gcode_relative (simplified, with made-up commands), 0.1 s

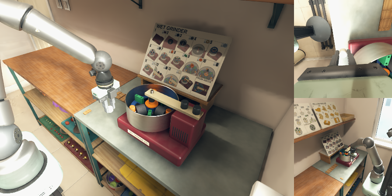R 408 -61 1002, 1 0 -100, 100 1 1, 24. Base. Camera 64 -556 1494, 62 50 -60, 63 -78 0

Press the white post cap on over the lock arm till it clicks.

G91 G1 X12.2 Y-9.7 Z22.9 A0.0 B0.0 C0.0 S0.3
